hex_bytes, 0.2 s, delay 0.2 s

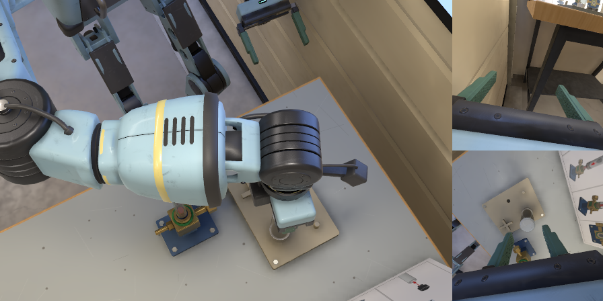R 58 774 232, 2 100 -1, 22 -2 -97, 54. L 87 1051 679, 37 29 -88, -93 4 -37, 110. Camera 1789, -3 92 38, 100 3 0

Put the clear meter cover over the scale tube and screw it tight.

7FE7FE8307F57F97D2835800800800800800800000
